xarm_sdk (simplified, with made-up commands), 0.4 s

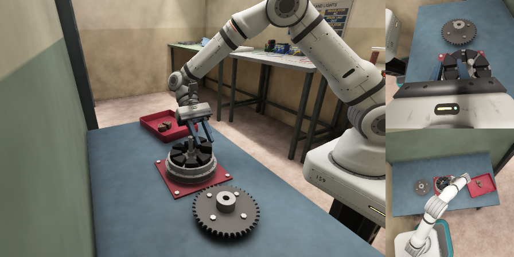R 471 -264 103, 6 77 -64, 100 -9 0, 35. Camera 790 213 425, -45 -78 -44, -86 51 -1
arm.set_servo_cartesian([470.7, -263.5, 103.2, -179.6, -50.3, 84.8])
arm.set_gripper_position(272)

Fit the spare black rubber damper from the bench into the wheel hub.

arm.set_servo_cartesian([470.7, -263.6, 99.9, -179.4, -50.0, 82.8])
arm.set_gripper_position(181)
